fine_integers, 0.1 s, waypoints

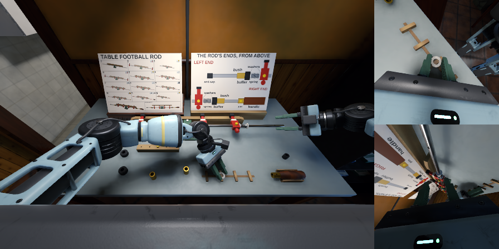R 492 -401 1042, 44 70 -56, -80 1 -60, 38. L 318 -141 923, -52 -47 -71, -67 74 0, 25. Base. Head 0 46. Camera 112 0 1429, 69 0 -72, 0 -100 0
49224,-40102,104185,-17214,13201,1107,3781,31781,-14102,92283,8561,-22270,3563,2470,0,0,0,-11,8071

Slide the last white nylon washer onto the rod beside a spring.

49168,-40105,104151,-17348,13132,1085,3781,31781,-13902,92483,8565,-22266,3562,0,-68,39,-1,-10,8066
